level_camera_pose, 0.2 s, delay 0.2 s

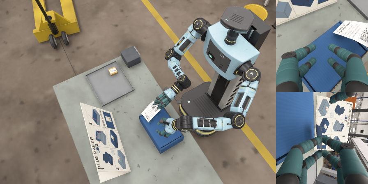R 29 1366 662, -76 34 -55, -28 -94 -19, 0, tips 19 -5 129, 19 5 130, -19 5 130, -19 -5 130. L 45 1368 516, -57 80 19, 20 -9 98, 26, tips 18 21 131, 19 -21 131, -19 -21 131, -19 21 131. Base. Camera 1530, -6 87 49, 100 7 0
R507841415424534445472406481000t500500500i500500500m500500500r500500500 L511842379443580519520491598026t500500500i500500500m500500500r500500500 B500500500

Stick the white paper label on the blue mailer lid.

R517841398418534454471406483000t500516491i500472481m500473482r500526483 L509842366446582520534499594026t500501500
